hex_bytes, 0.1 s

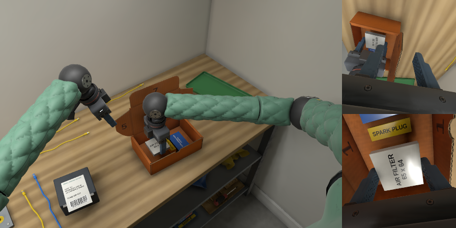R -46 855 667, 0 100 0, 54 0 -84, 70. L -206 693 652, 28 94 18, -54 0 84, 50. Base. Camera 920, 1 72 70, 100 -1 0

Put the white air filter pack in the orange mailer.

7FF8028757F17FE8026328008008008008008008B2800800800
